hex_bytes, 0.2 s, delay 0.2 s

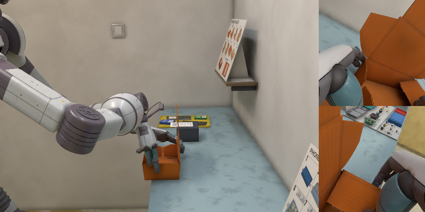R -31 569 1344, 22 97 11, 6 10 -99, 31, tips 22 22 153, 22 93 154, 9 54 93. L -12 585 1524, 7 42 -91, -100 0 -8, 119, tips 21 37 139, 30 -151 138, 6 -152 139. Base. Camera 1388, -1 24 97, 100 3 0

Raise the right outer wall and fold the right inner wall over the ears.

800800800800800800C07800800800800800800800800800800800800800800800000800800800800800800800800800800800800
